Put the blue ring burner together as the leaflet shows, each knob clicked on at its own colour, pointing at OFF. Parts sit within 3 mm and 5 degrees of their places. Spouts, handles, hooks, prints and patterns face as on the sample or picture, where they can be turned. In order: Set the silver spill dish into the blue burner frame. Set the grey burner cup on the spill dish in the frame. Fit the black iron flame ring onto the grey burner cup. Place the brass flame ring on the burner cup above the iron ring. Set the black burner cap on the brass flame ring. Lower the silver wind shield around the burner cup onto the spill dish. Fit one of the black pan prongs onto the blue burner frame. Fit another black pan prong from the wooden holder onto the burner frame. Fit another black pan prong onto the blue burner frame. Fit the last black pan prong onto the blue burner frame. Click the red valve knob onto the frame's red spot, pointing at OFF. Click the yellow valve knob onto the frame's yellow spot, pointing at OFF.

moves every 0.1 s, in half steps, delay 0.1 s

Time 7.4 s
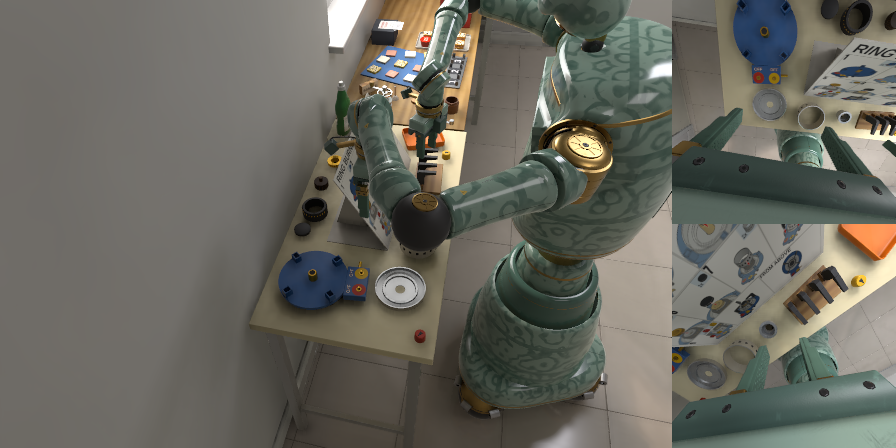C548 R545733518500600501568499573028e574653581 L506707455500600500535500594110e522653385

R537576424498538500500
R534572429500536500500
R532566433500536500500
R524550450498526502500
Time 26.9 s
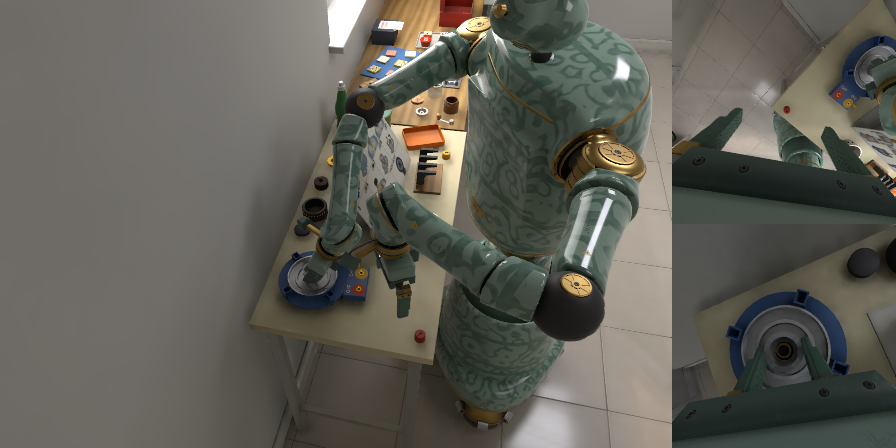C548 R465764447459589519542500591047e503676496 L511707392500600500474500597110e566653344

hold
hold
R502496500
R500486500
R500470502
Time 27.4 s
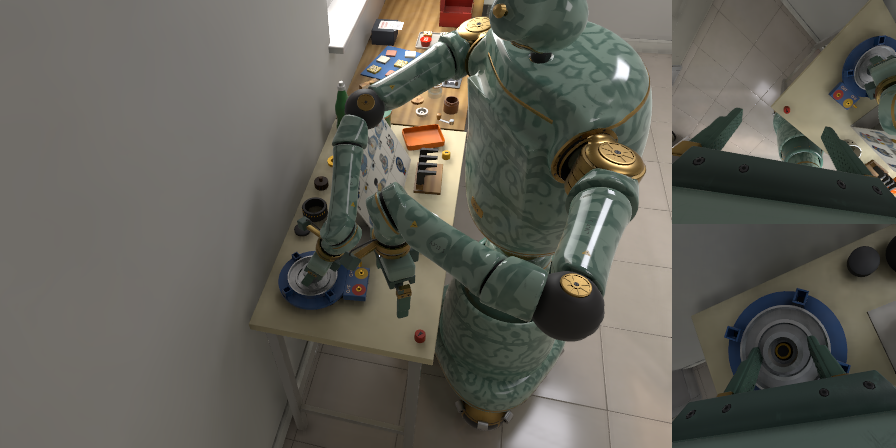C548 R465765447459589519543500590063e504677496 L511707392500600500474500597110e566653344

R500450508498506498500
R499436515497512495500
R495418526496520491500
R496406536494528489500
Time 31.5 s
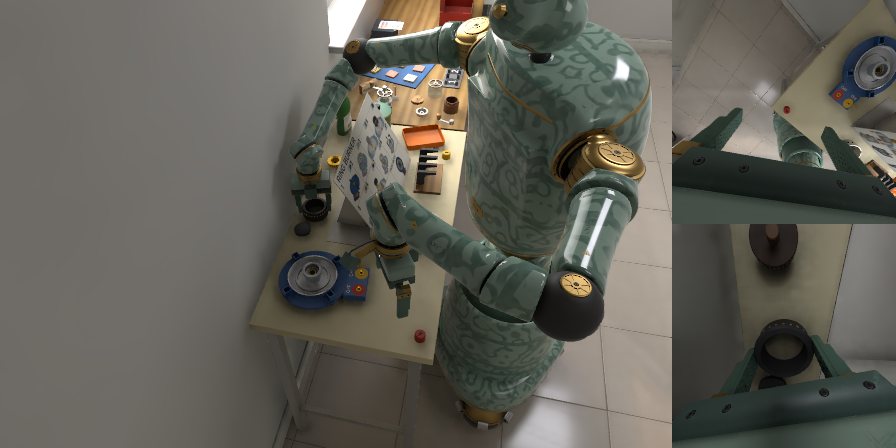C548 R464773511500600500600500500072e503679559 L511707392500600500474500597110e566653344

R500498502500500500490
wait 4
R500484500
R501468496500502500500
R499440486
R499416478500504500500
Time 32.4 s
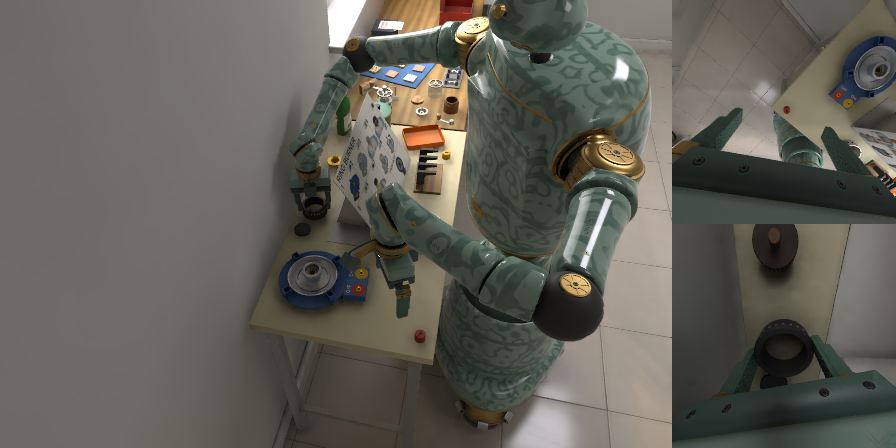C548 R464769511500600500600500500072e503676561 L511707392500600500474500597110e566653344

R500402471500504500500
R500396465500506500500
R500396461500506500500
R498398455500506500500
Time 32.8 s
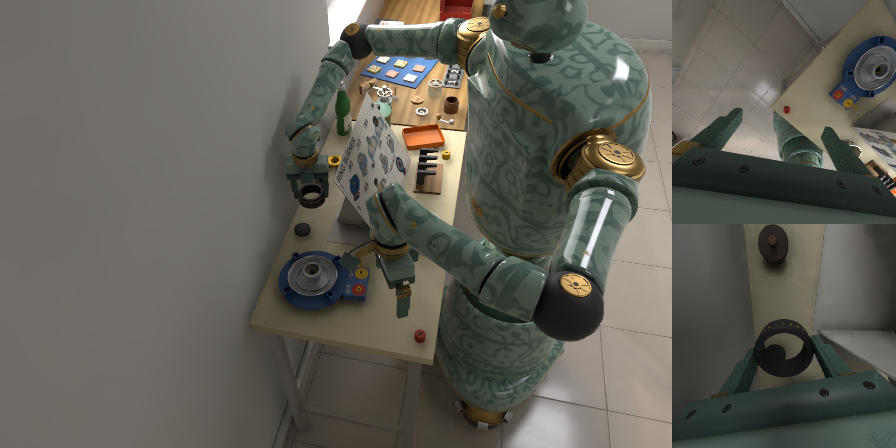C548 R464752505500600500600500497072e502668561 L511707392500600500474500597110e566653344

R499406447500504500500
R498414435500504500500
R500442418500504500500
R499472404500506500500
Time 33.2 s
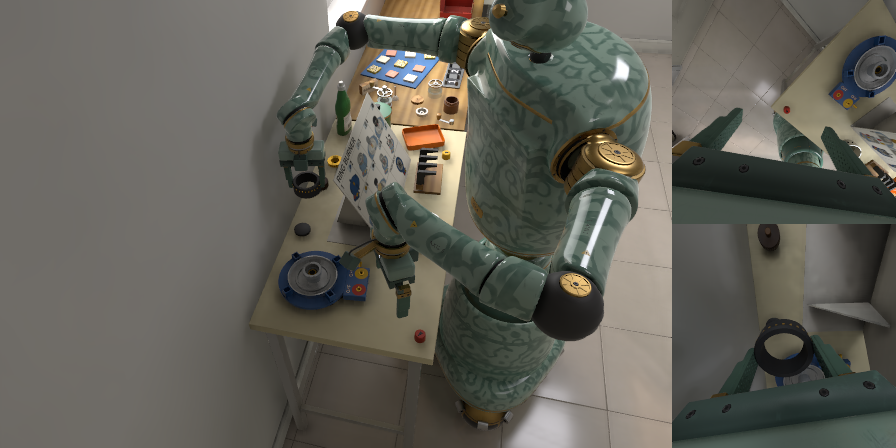C548 R463731492500600500600500493072e498658552 L511707392500600500474500597110e566653344

R501490395
R504496390500504500500
R507502392500506502500
R506512396498506502500
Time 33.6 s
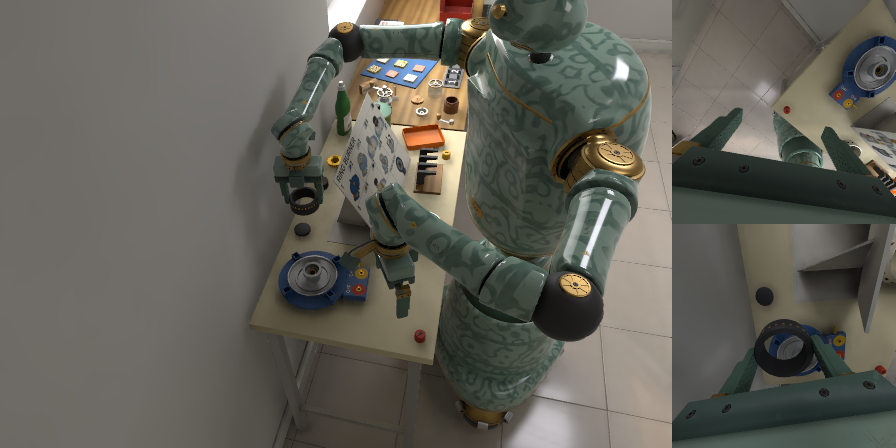C548 R463729473501600501599499490072e495658537 L511707392500600500474500597110e566653344

R506536408498504500500
R506562425498504500500
R504582442498506502500
R503584458
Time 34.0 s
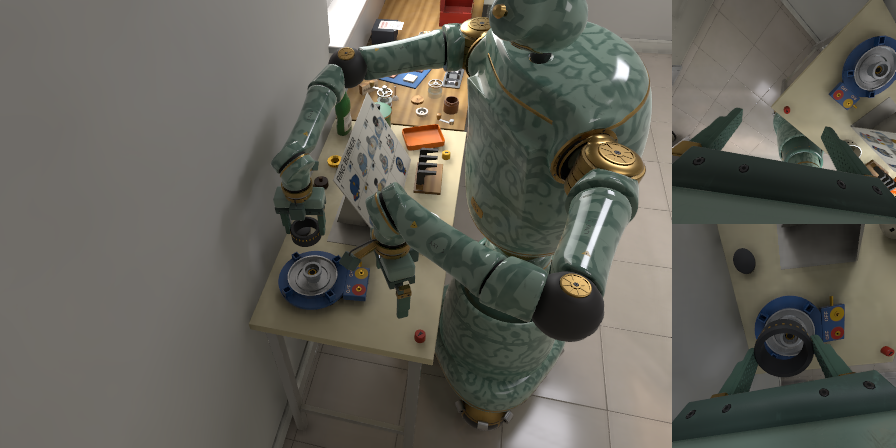C548 R465737453501600500599499486072e495665517 L511707392500600500474500597110e566653344

R503568475500504500500
R501546487
R501524496
hold
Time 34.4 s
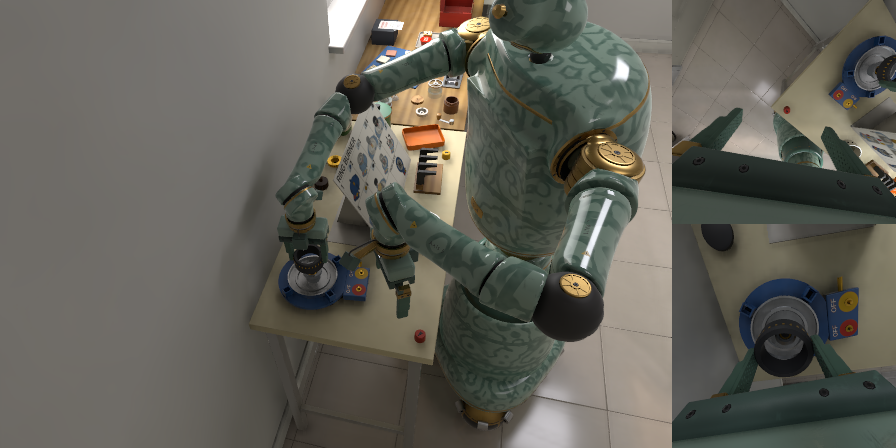C548 R465752447501600500598499483072e499675507 L511707392500600500474500597110e566653344

hold
R500498502
hold
hold
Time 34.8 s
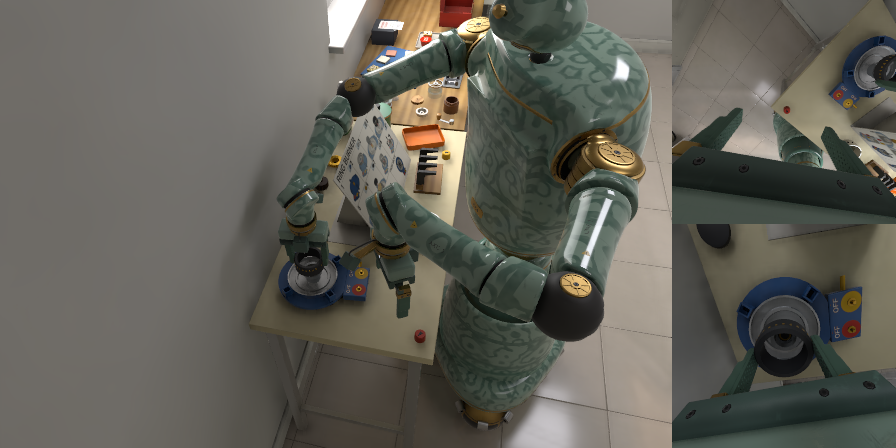C548 R465753447501600500599499483072e499675507 L511707392500600500474500597110e566653344

R504504501500500502500
R506512501
R504520501
R502524500
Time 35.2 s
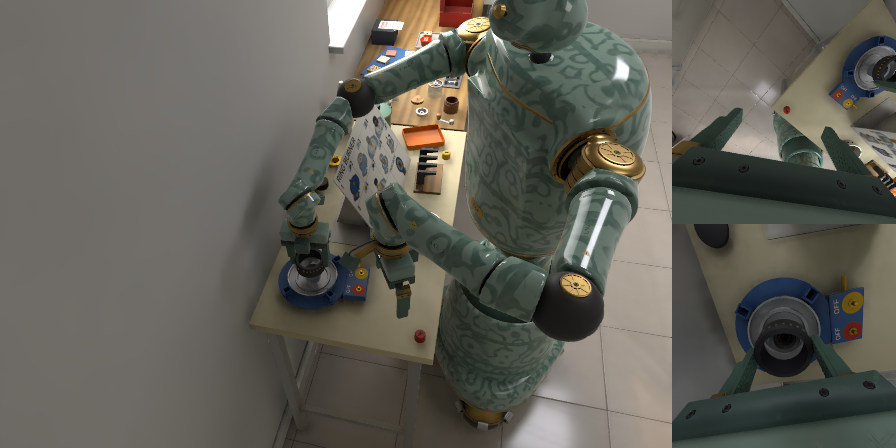C548 R466755447500600500599500483072e499676507 L511707392500600500474500597110e566653344

R500526500
R500524500
R500522502
R502524502
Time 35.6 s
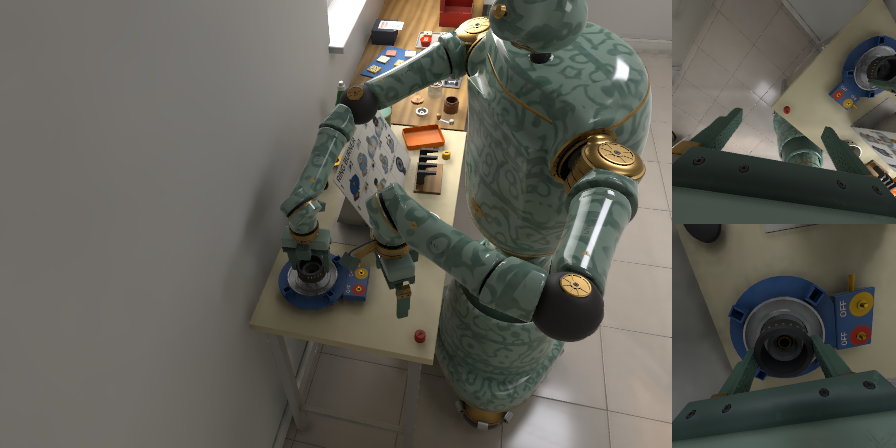C548 R465761447500600500598500483072e501680505 L511707392500600500474500597110e566653344

R502522500
R500518500
R500508500
hold
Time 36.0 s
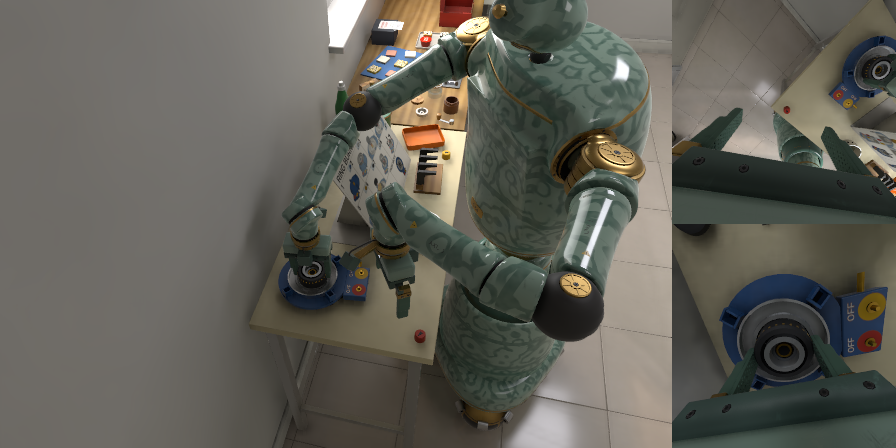C548 R466766447500600500599500483073e503684503 L511707392500600500474500597110e566653344

hold
R500504502500500502516
hold
hold
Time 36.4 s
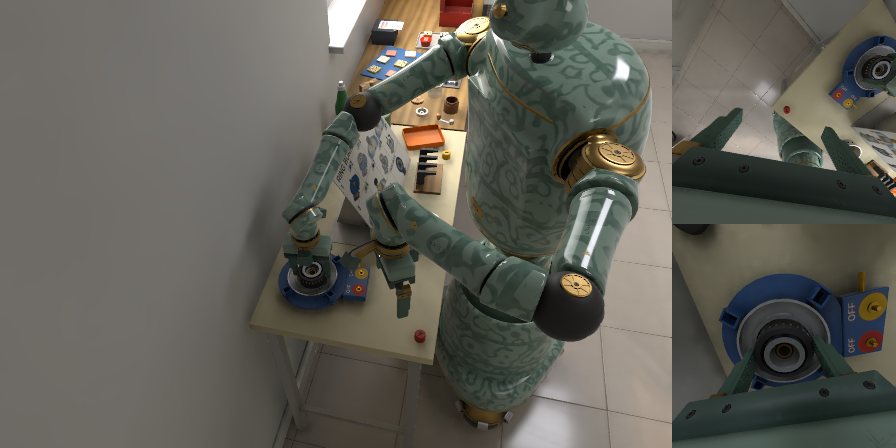C548 R466766447500600500599500483089e503684503 L511707392500600500474500597110e566653344

hold
R502496500
R502484500
R500468502
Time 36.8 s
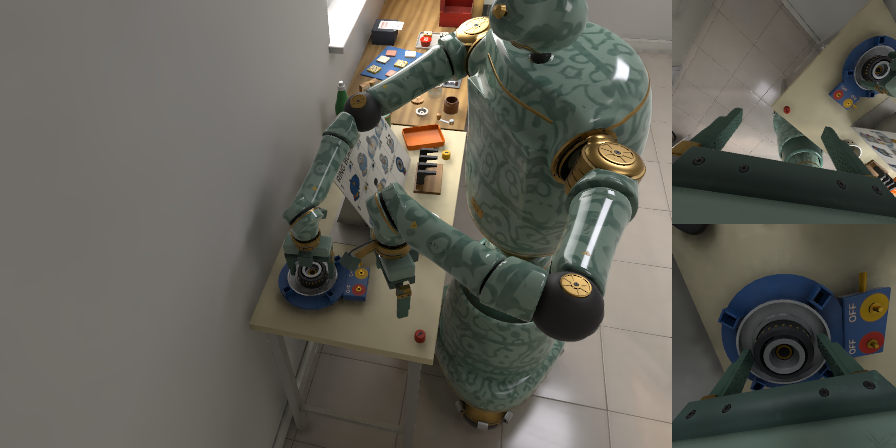C548 R466766447499600500599501483089e502684503 L511707392500600500474500597110e566653344

R502448510
R504432520
R505414530
R507404539500502498500
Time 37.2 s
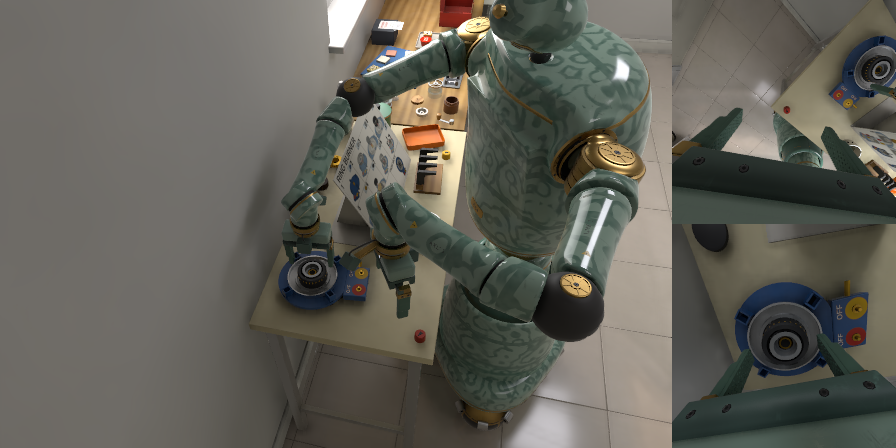C548 R466752450499600500599501483089e497674512 L511707392500600500474500597110e566653344

R508400547
R509398551500502498500
R510400553
R511402557502502500500
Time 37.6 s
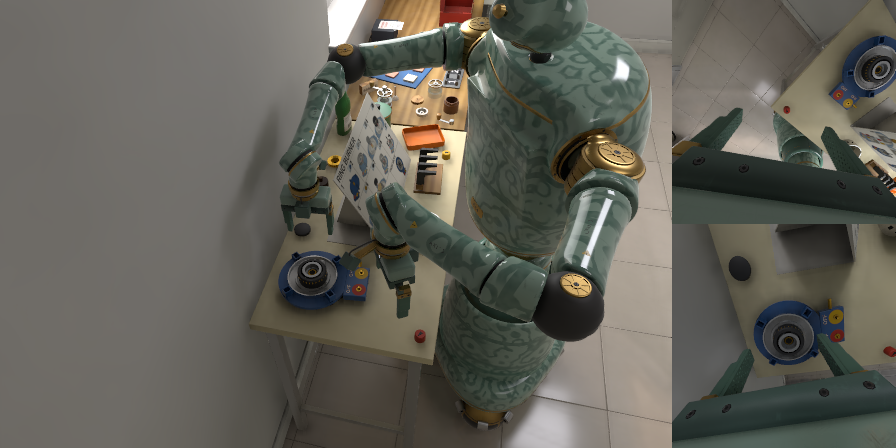C548 R468731460499600499598501481089e494660527 L511707392500600500474500597110e566653344

R512406563
R512412571500502498496
R512422581500502498500
R514438591
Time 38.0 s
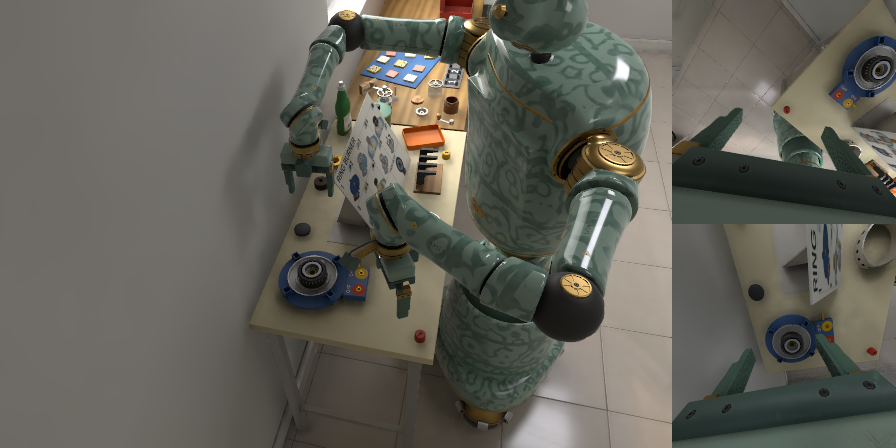C548 R470715473499600499598501480085e495651538 L511707392500600500474500597110e566653344

R514460601
R514480610502502498495
R514494612
R514498612
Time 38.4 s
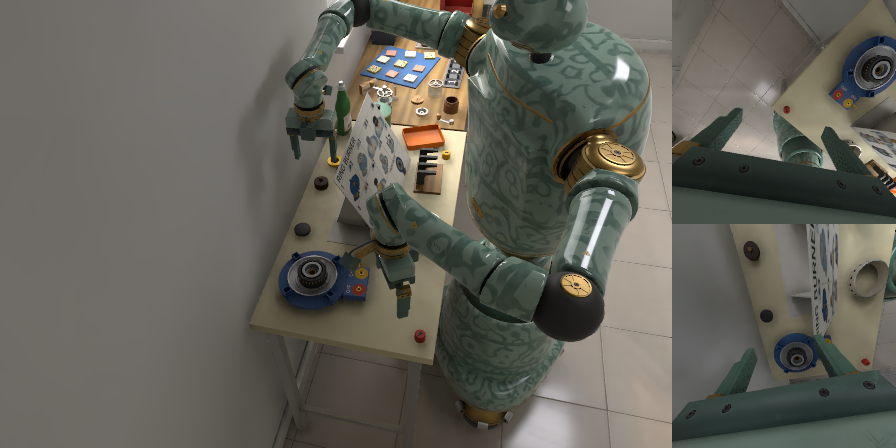C548 R473708497499600500598500479080e504645563 L511707392500600500474500597110e566653344

R514500612502502500500
R514500612502502500495
R515502613
R513502614500502498500
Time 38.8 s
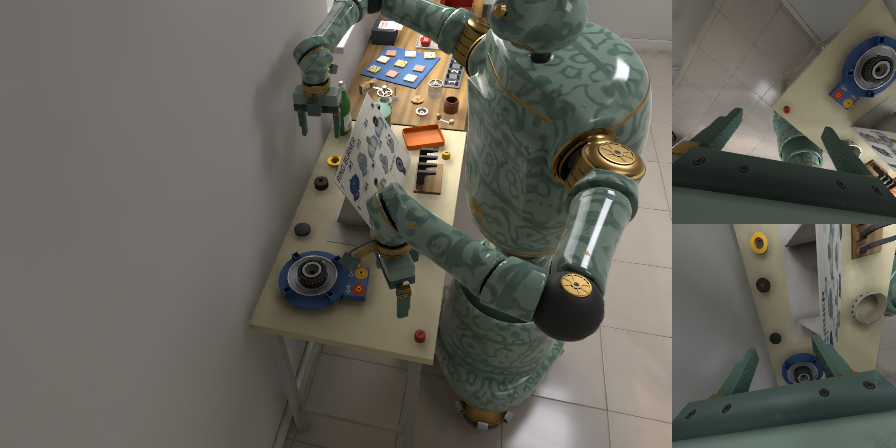C548 R475707517499600500598501478075e512647577 L511707392500600500474500597110e566653344

R512510610
R511524606502502500496
R509548596502502500500
R508568584
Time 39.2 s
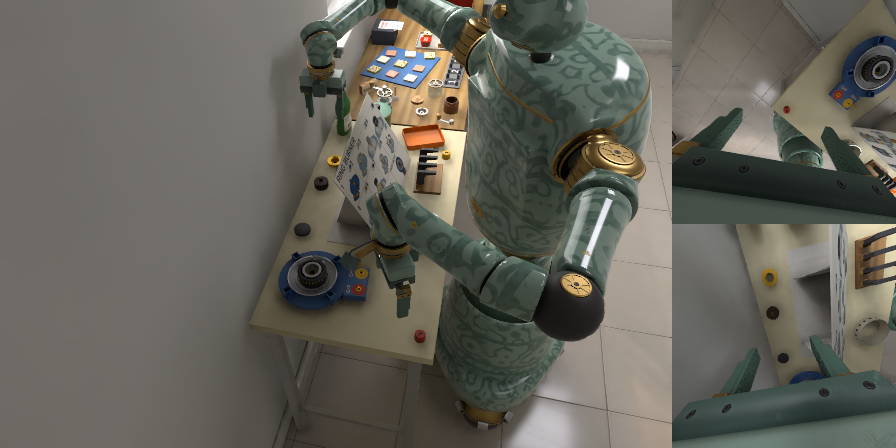C548 R478711540500600499597500477071e526651592 L511707392500600500474500597110e566653344

R508584572
R507590560500502500500
R505598550
R505600540
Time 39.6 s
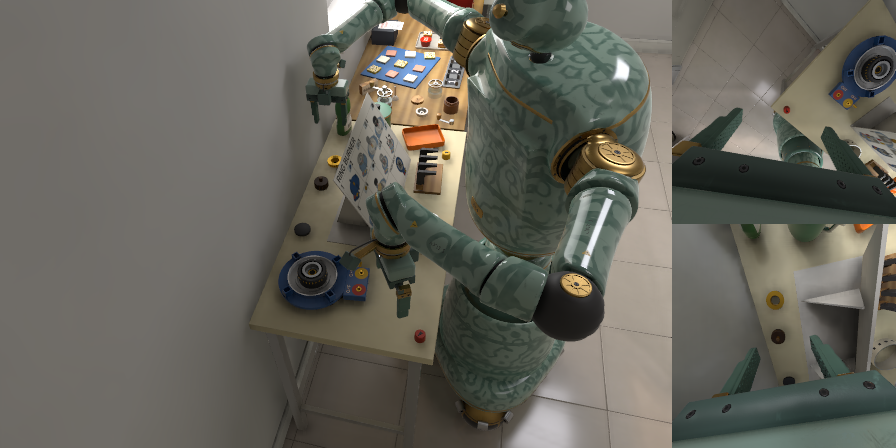C548 R479732555500600499597499476071e536659598 L512707392499600500474500597110e566653344

R504602536502502502500
R503602532
R504600526500502500500
R503596522e474516483
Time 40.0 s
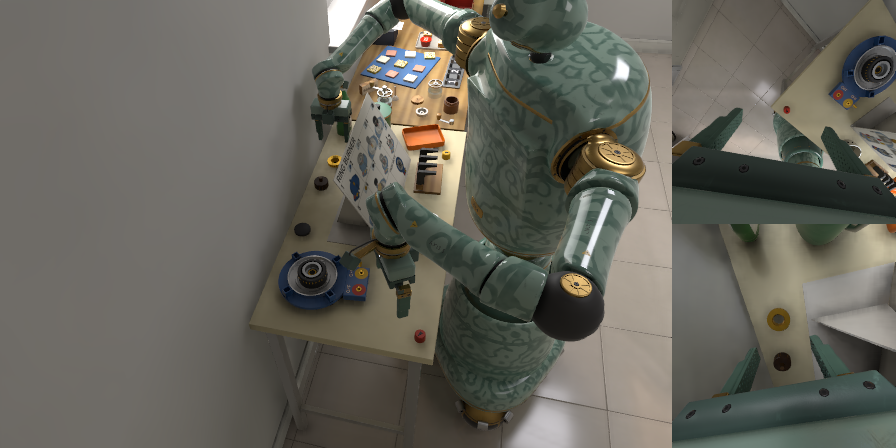C548 R480754562501600500597499475071e533664596 L511707392499600500474500597110e566653344

R501572514
R500546508500502502500
R501524504
R500508502
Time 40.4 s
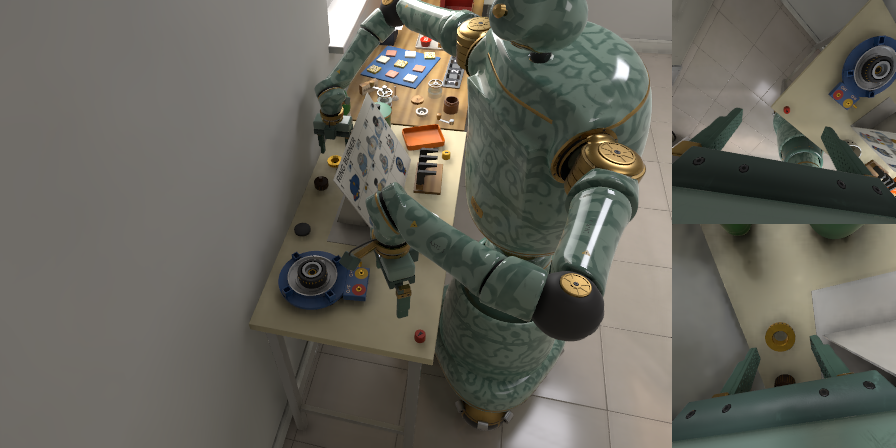C548 R480766564500600500597500474071e529666594 L511707392500600500474500597110e566653344

R500500500
hold
hold
R498508500
R497518503
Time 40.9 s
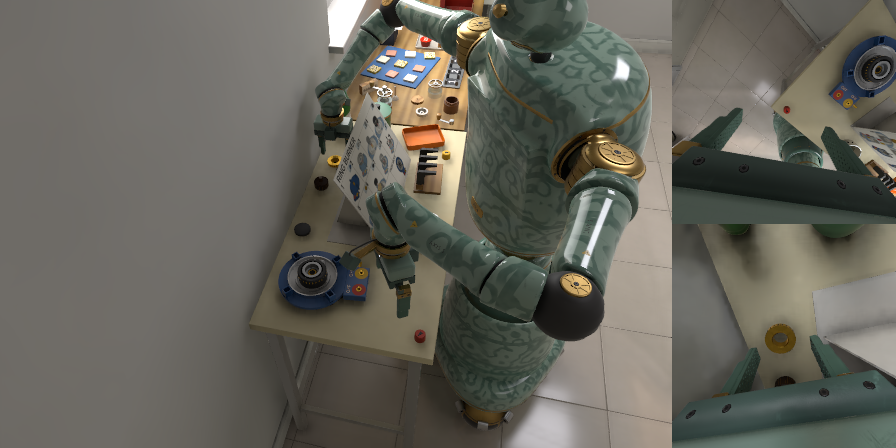C548 R480766564500600500597500474071e529666594 L511707392500600500474500597110e566653344

R495528503
R495532503
R496530501
R498524500
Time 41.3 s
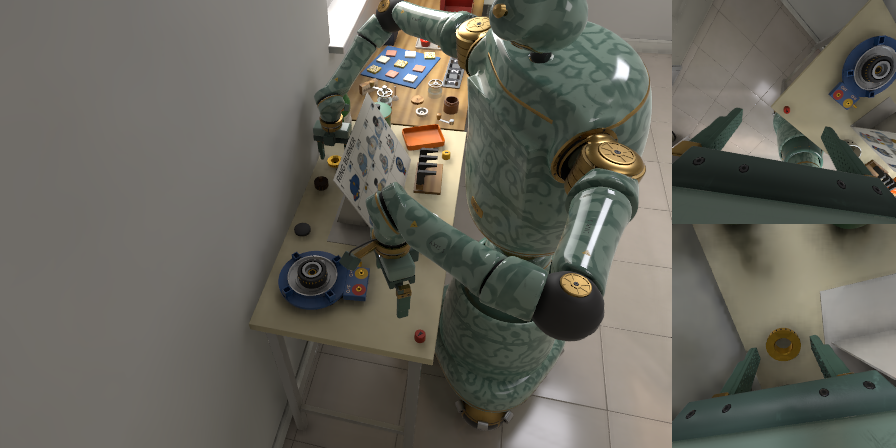C548 R479772565500600500597500474071e527668592 L511707392500600500474500597110e566653344

R500512500
hold
hold
R502500500500500500460
R500500500500500500460
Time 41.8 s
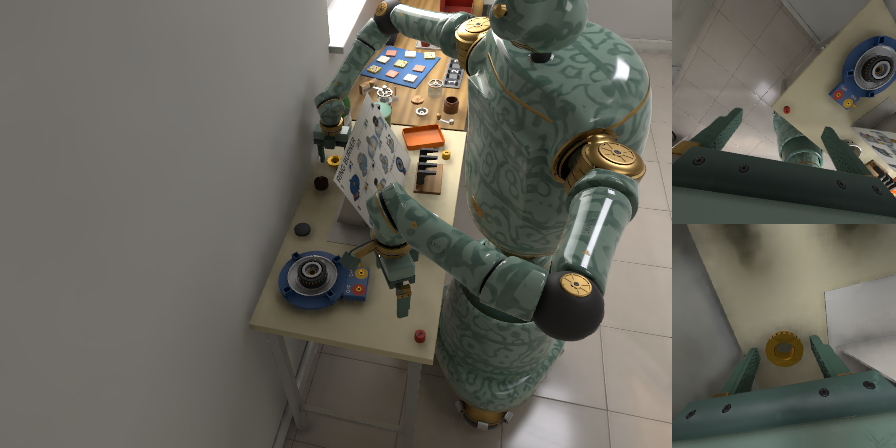C548 R479775565500600500597500474071e525670591 L511707392500600500474500597110e566653344

R500498500500500500460
R500498500500500500490
R500498500500500500490
R502498500500500500490
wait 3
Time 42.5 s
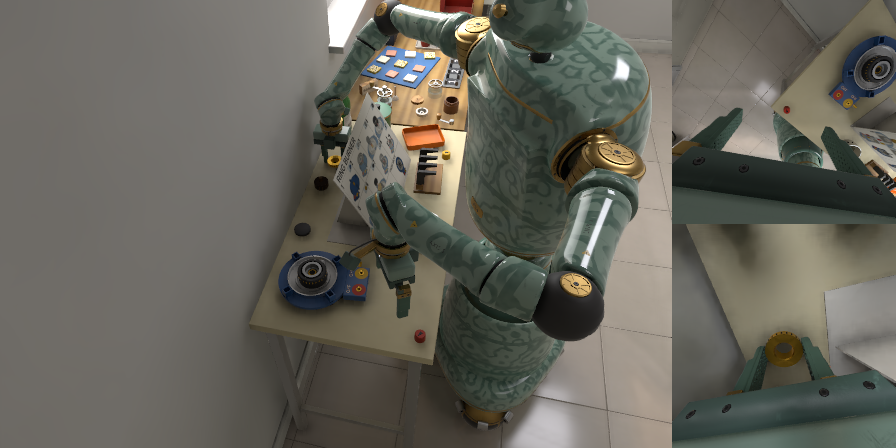C548 R479775565500600500597500474048e525670590 L511707392500600500474500597110e566653344

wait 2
R500484500
R499466494500498500500
R497440478498490500500
R493418461500480500500
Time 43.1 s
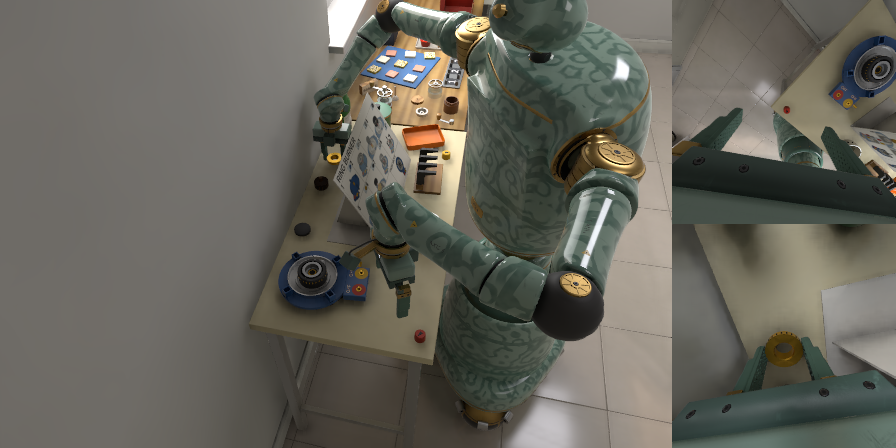C548 R479769563500600500597500477048e527667592 L511707392500600500474500597110e566653344

R492406446500476500500
R491404441500476500500
R490404435500476500500e486468491
R489408431500474500500
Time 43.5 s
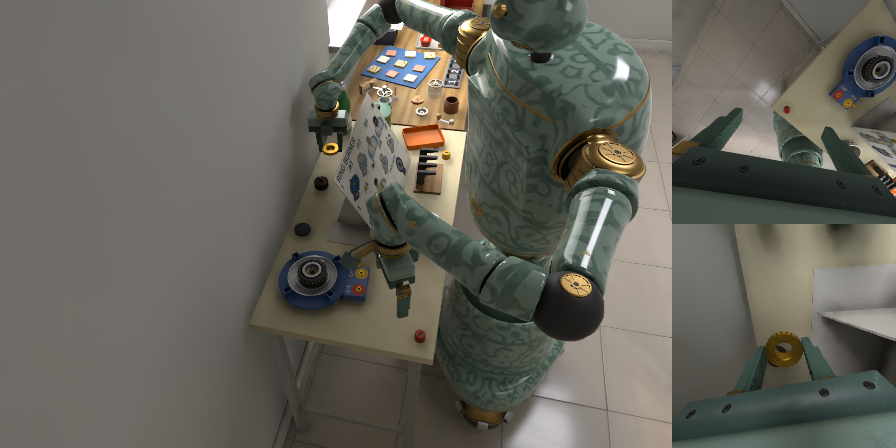C548 R477751553499600500600501492048e528663593 L511707392500600500474500597110e566653344

R489416423500474498500
R489426414500474498500
R487440405500474500500
R488458398500476500500
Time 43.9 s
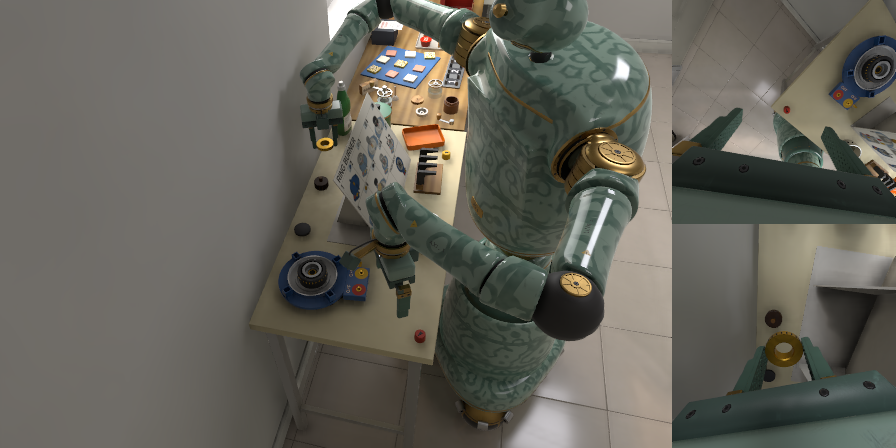C548 R474734536500600500599500511048e522657588 L511707392500600500474500597110e566653344

R486478392500476500500
R488494388500476500500
R487498386498474500500e442490412
R490498388498474500500
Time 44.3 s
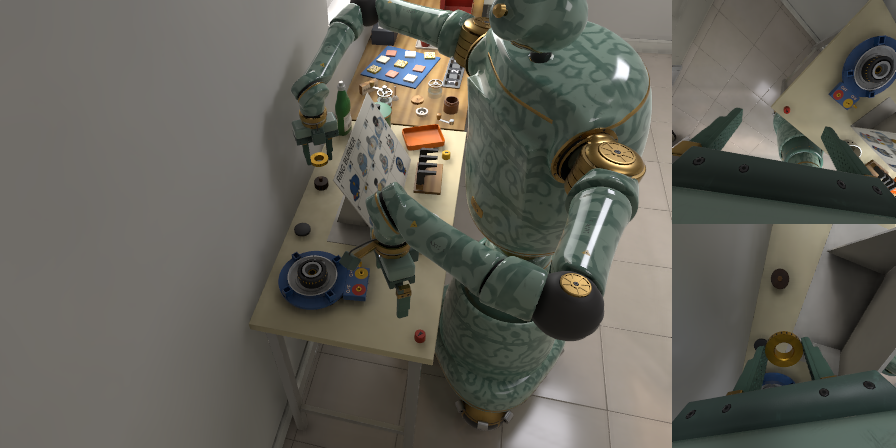C548 R471731510501600501595499531048e506653569 L511707392500600500474500597110e566653344

R488498390498476502500
R490500388498476500500
R490498388498476500500
R490502388500474500500
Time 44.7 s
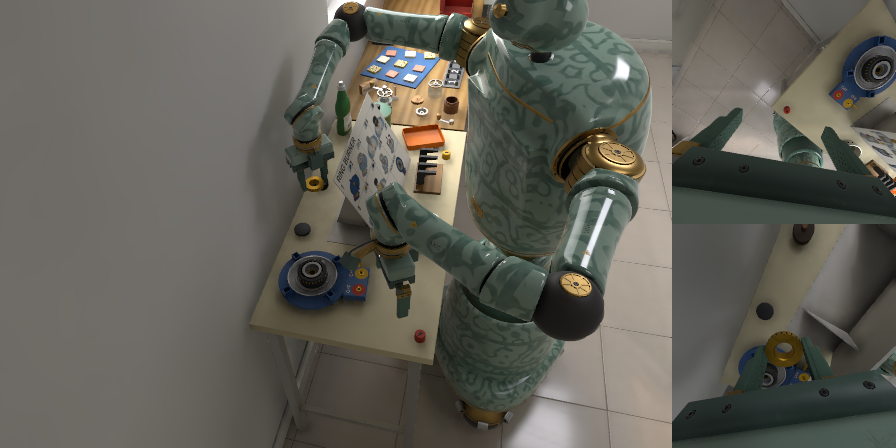C548 R468731486501600500588499548048e497653549 L511707392500600500474500597110e566653344

R490510388500474502500
R490522392498476502500
R492542399498476502500
R492558408498476500500
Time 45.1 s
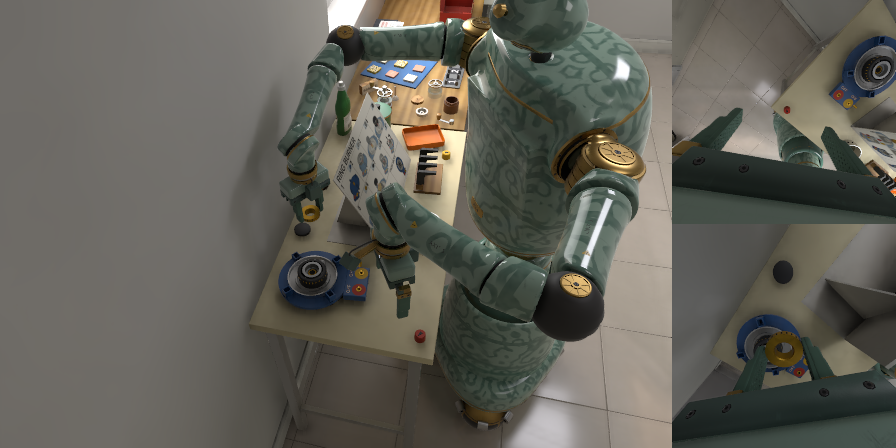C548 R466734465501600501579499561048e494656531 L511707392500600500474500597110e566652344

R493572420498476500500
R494578436498476502500
R494566456498482502500
R497548476498488502500
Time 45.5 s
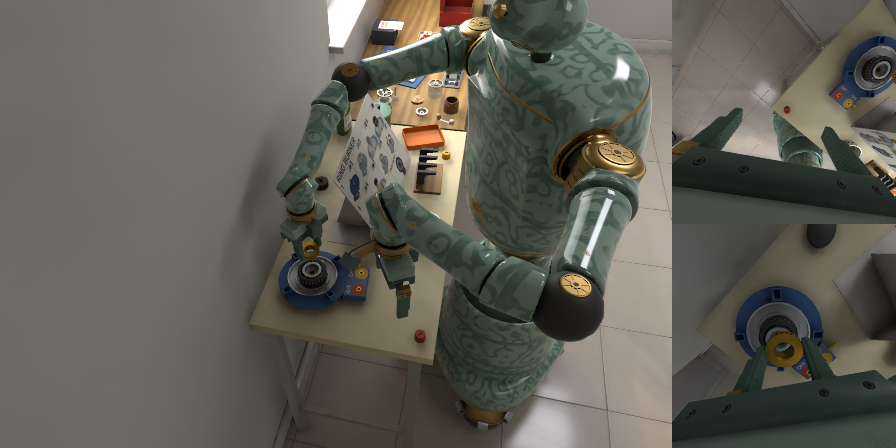C548 R465751448501600500566499575048e498670508 L511707392500600500474500597110e566653344

R496524491
R498510498500498502500
hold
hold
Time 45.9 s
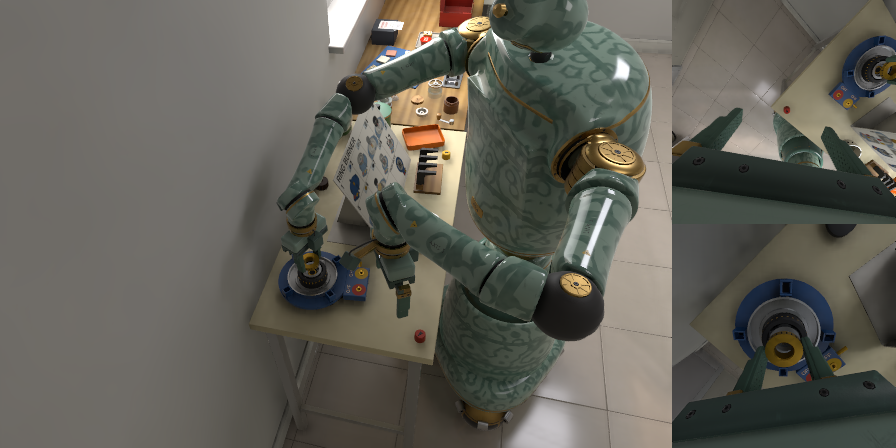C548 R465755447500600500564500577048e499673506 L511707392500600500474500597110e566652344

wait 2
R504504501
R506512499
R504520499
R502524500
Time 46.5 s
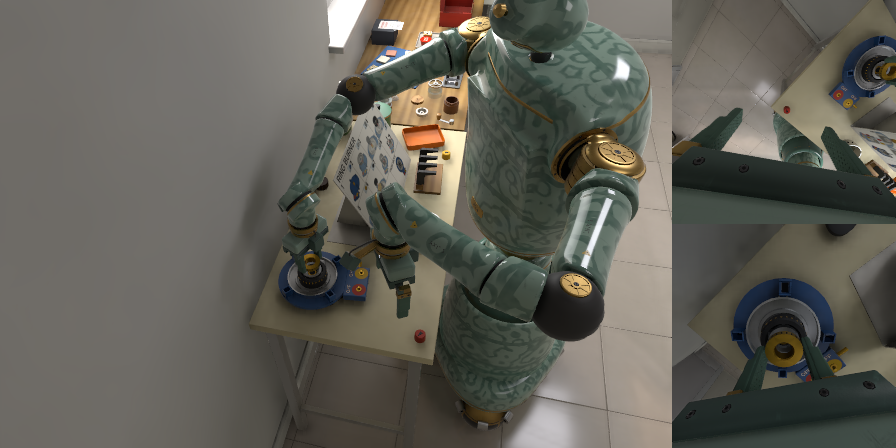C548 R465757447500600500564500576048e500674505 L511707392500600500474500597110e566653344

R502522500500500502500
R500518500
hold
hold
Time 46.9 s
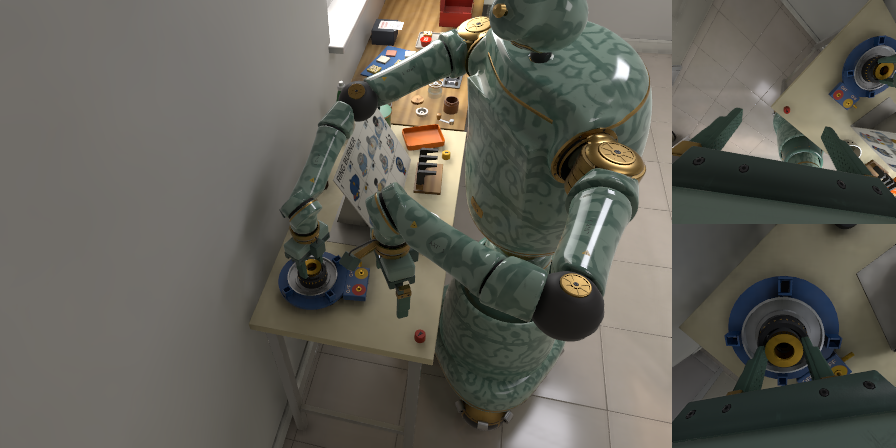C548 R465761447499600500564500576048e501677504 L512707392499600500474500597110e566652344

hold
R500504502500500500515
hold
hold
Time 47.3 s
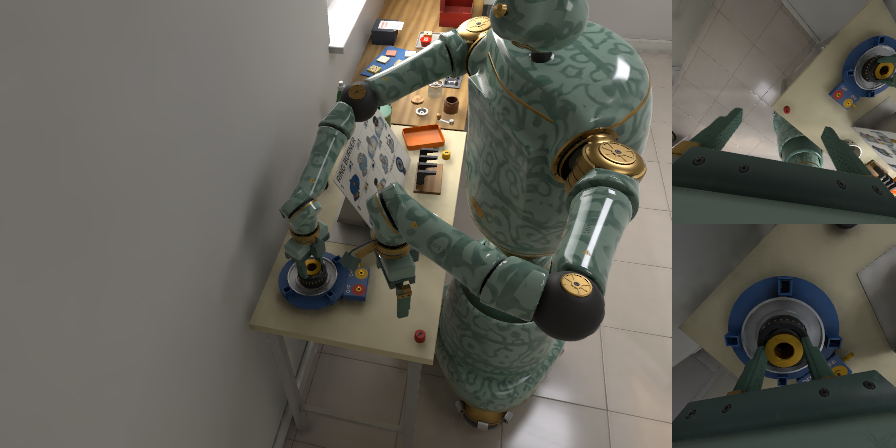C548 R466761447499600501564500577062e501677504 L512707392500600500474500597110e566653344

hold
R500496500
R500486500
R497474503500498500500
R478472523500492500500
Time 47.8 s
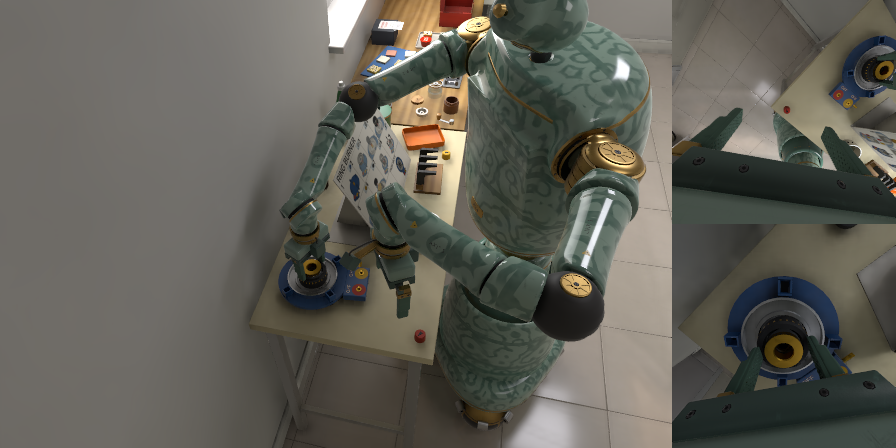C548 R465760447499600500564500576063e500676504 L511707392500600500474500597110e566653344

R457476546500486500500
R445482567500480500500
R450488581500478498503
R464494596500478498500
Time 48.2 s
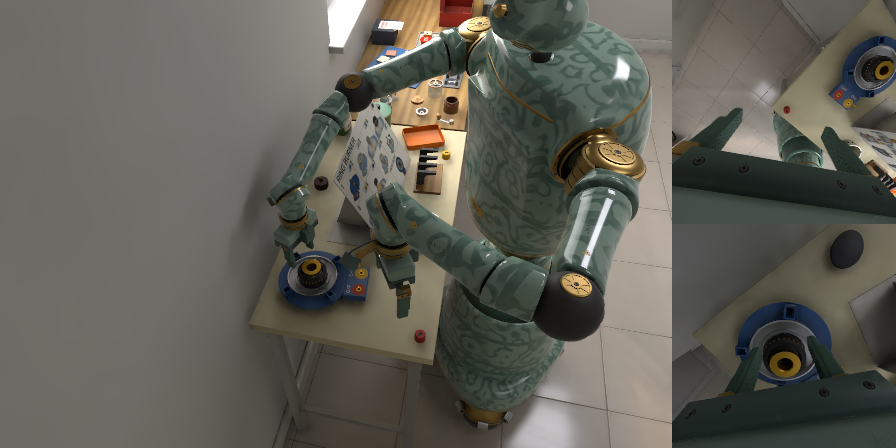C548 R456755458499600500555500583064e497672513 L511707392500600500474500597110e566653344

R477496601500478500500
R492502604500476500500
R506510599500476500500
R514530591500478500500
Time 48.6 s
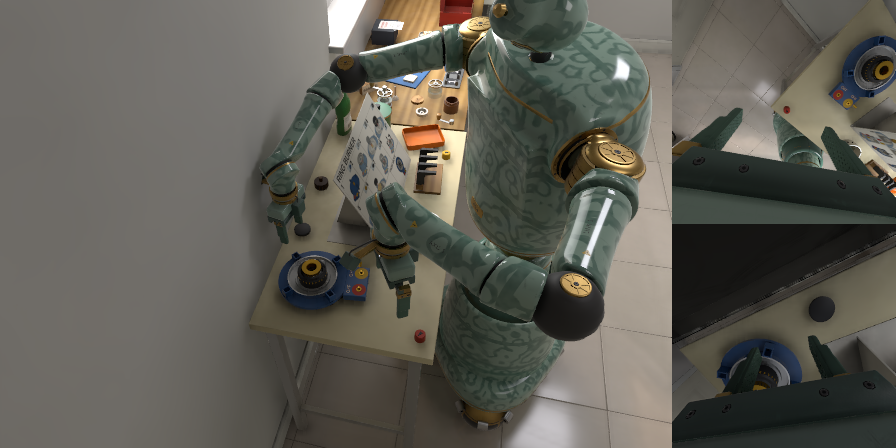C548 R452755476500600500542500591066e495670527 L511707392500600500474500597110e566653344

R517548576500480500500
R517550549500484498500
R512540528502488498500
R505522513
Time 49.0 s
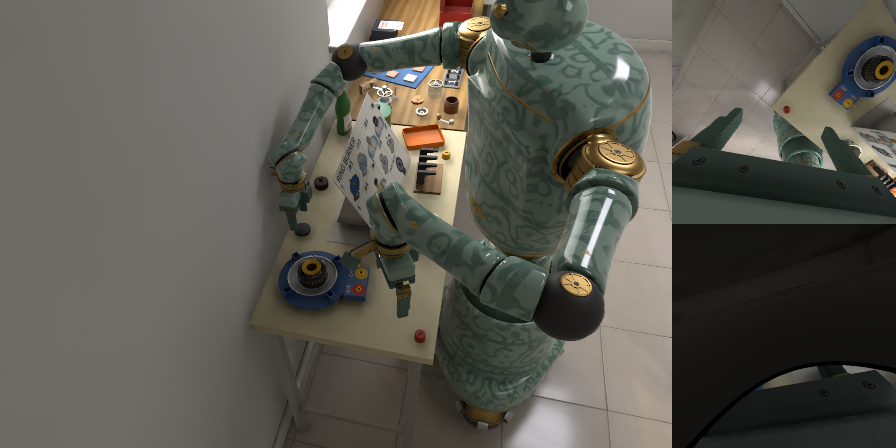C548 R455763492500600499528501596066e496673541 L511707392500600500474500597110e566653344

R503508503
hold
hold
R500508500
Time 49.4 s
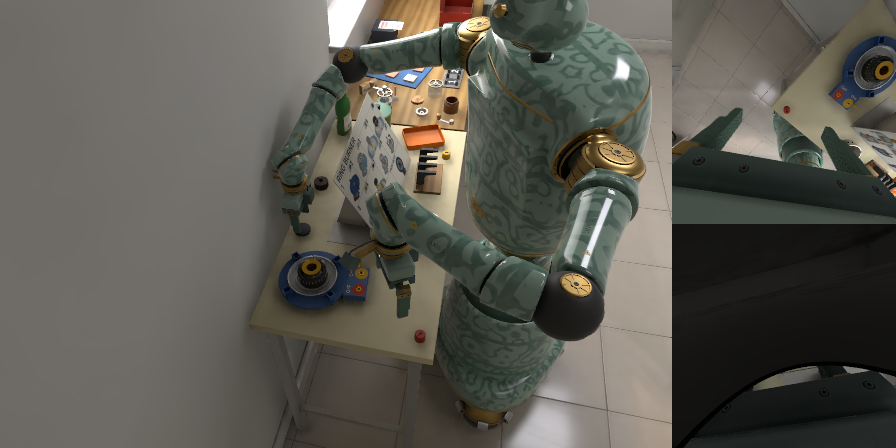C548 R456766494500600500526500597066e497674541 L511707392500600500474500597110e566653344

R500520500
R500532500
R498536500
R500532500
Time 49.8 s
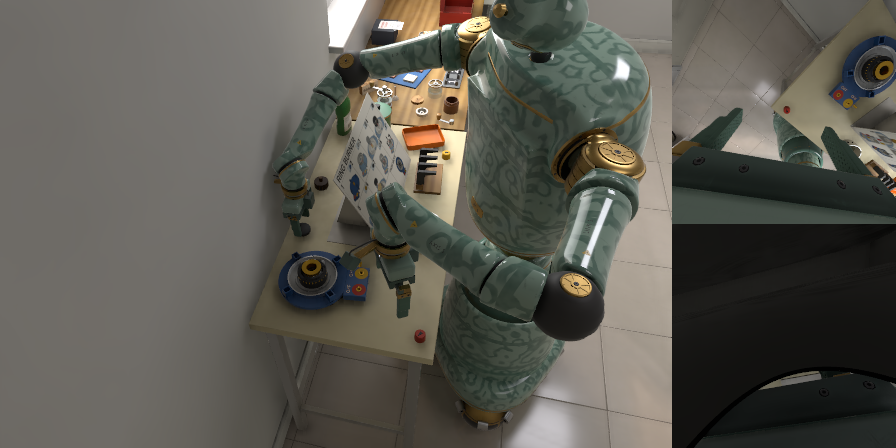C548 R456771494501600500526500597066e497677539 L511707392500600500474500597110e566653344

R500524500
R500512500
hold
R502500500
